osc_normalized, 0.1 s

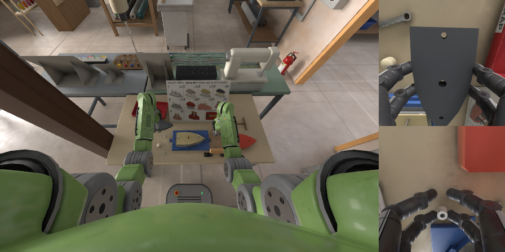R 510 -192 34, 0 0 -100, -100 -2 0, 12, tips 18 -14 146, 18 14 146, -18 14 147, -18 -14 146. L 532 216 85, 1 0 -100, 100 1 1, 76, tips 19 47 147, 18 -45 147, -18 -43 146, -18 45 146. Base. Head 0 60. Camera 103 2 826, 49 0 -87, 0 -100 0

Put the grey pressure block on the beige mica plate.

[0.000, 0.000, 0.000, 0.000, 0.000, 0.000, 0.82, 0.000, 0.000, 0.000, 0.000, 0.000, 0.000, 0.000, 0.000, 0.000, 0.000, 0.000, 0.000, -0.045, -0.125, 0.039, 0.000, 0.000, 0.000, 0.02, 0.000, 0.000, 0.000, 0.000, 0.000, 0.000, 0.000, 0.000, 0.000, 0.000, 0.000, 0.000, 0.000, 0.000, 0.000, 0.000, 0.000]
